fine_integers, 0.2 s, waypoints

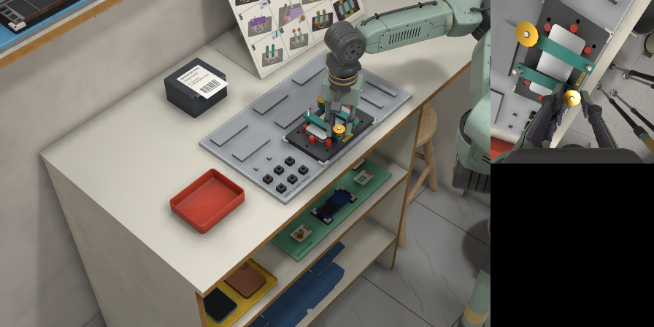R 573 20 927, 0 0 -100, -89 -45 0, 28. Base. Camera -127 984 2080, 50 -46 -73, -72 -69 -5
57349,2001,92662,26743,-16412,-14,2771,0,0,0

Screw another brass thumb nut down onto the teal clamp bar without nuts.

57411,2125,92663,21920,-22436,-14,2101,5,5,2
